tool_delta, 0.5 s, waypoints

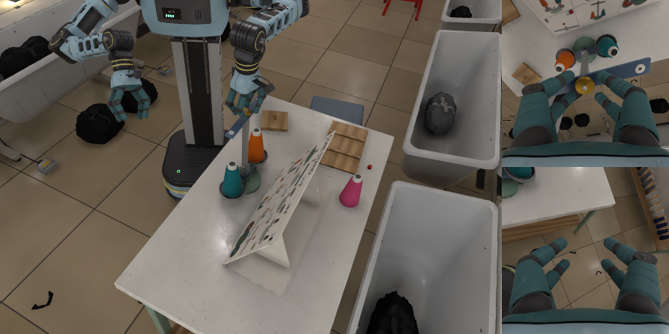R -342 691 821, 16 76 -63, -70 -36 -62, 50, tips 18 -33 131, 19 33 131, -19 33 131, -19 -33 131. L 5 623 777, 0 100 0, -69 0 -72, 30, tips 19 23 131, 19 -23 131, -19 -23 131, -19 23 131. Base. Camera 942, 2 74 67, 100 -3 0

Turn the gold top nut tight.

R500500500500500500501t500500500i500500500m500501500r500499500 L500500503500500500491t500497499i500503499m500502499r500498499 B500500500
